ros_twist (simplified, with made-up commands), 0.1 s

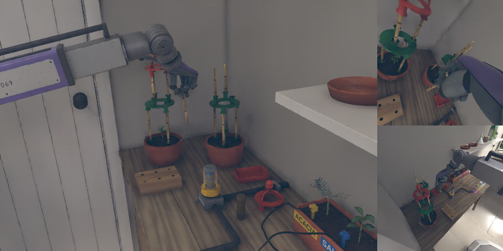R 707 -160 300, 0 0 -100, 94 34 0, 0, tips 26 63 96, 21 92 122, 5 33 100, -8 27 80, -18 28 72. Base. Camera 71 -1038 639, 56 74 -37, 79 -62 -5

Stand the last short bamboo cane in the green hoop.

twist: {linear: {x: 0.205, y: -0.054, z: 0.099}, angular: {x: 0.01, y: 0.03, z: -0.15}}
gripper: {position: 0.000}
thumb: {thumb_x: 0.000, thumb_y: 0.000, thumb_z: 0.000}
index: {index_x: 0.000, index_y: 0.000, index_z: 0.000}
middle: {middle_x: 0.000, middle_y: 0.000, middle_z: 0.000}
ring: {ring_x: 0.000, ring_y: 0.000, ring_z: 0.000}
little: {little_x: 0.000, little_y: 0.000, little_z: 0.000}
cmd_vel: {linear: {x: 0.000, y: 0.000}, angular: {z: 0.00}}
